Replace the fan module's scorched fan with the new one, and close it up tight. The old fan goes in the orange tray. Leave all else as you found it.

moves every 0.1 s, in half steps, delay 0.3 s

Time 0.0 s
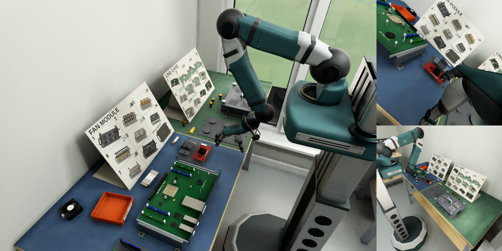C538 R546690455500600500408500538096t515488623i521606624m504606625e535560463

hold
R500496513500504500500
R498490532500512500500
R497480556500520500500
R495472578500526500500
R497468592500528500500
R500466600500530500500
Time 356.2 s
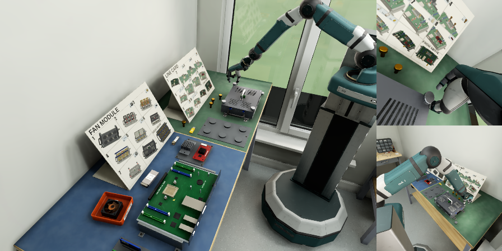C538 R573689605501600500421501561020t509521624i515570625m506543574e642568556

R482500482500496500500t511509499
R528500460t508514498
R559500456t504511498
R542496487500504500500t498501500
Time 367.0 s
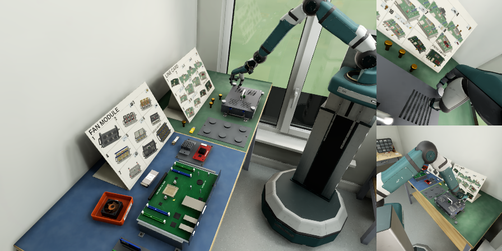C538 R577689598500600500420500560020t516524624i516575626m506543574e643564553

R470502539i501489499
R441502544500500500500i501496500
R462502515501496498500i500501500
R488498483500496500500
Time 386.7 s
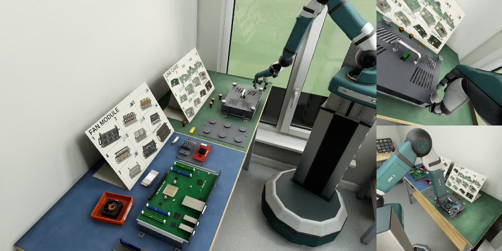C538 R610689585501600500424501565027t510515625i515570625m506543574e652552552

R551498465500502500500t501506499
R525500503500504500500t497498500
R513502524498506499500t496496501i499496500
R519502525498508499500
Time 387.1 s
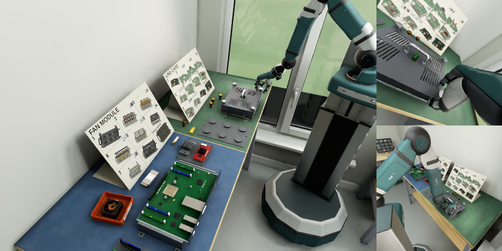C538 R614689578500600501423499564016t519528624i516574626m506543574e653550550

R531502518498508499500i498493499
R535502510500508500500t499499500i499490499
R499502529i500489499
R453500555i501489499
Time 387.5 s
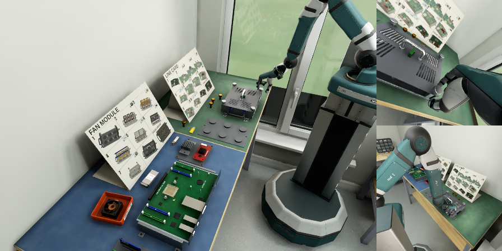C538 R617689582500600500427500568021t516524625i514577626m506543574e655550553

R450500538499498497500i501498499
R478500496500494500500i500502500
R490498475502494501500t502502500i500504500
R485498475500494500500t506503500
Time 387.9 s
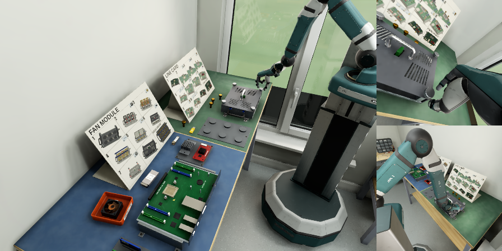C538 R612689589501600500428501569018t513522624i515566625m506543574e654552554

R475500483500494500500t508504500
R469500491499494502500t510507500
R502498472t509512499
R546498447t505514498
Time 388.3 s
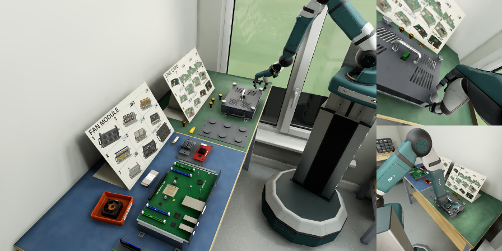C538 R610689585501600500424501565027t510515625i515570625m506543574e652552552

R551500465500502500500t500505499
R525500503500504500500t497499500
R513502524500506500500t496497501
R520502528500508500500i498495500
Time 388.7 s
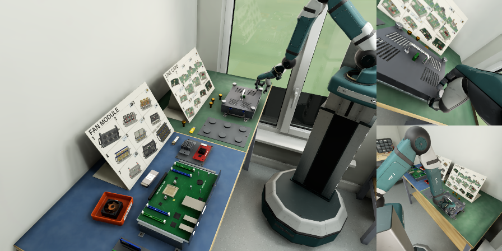C538 R614689578500600500423500564017t519527624i516573626m506543574e653550550

R532500520498508499500
R534500512498508499500i499491499
R497502530i500489499
R451502554i501489499
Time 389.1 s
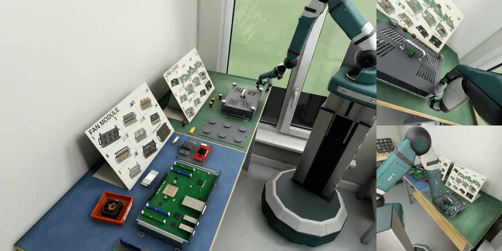C538 R618689582500600500427500568022t515524625i514577626m506543574e655550553

R451500536500498500500i500498500
R479500498500496500500i500502500
R491498478502494501500i500504500
R485498475500494500500t506503500
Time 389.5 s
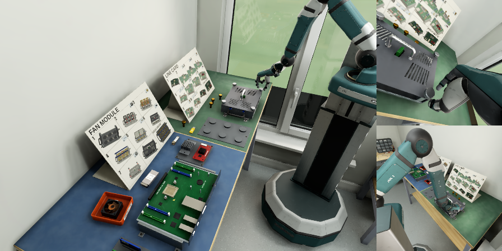C538 R612689589500600500428501569019t513521625i515566625m506543574e654552554

R475498483500494500500t508504500
R469498490500494500500t510507499
R501500471t510512499
R545500449501498503500t506514498
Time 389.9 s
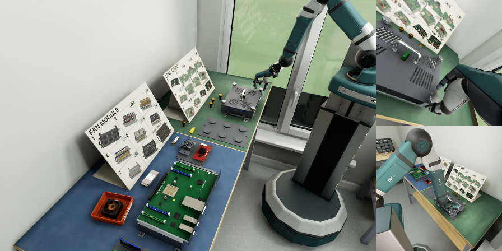C538 R610689585501600500424501565027t510515625i515570625m506543574e652552552

R551498465502502501500t500505499
R525498503500504500500t497499500
R513502524498506499500t496497501
R518502527498508499500i498495499
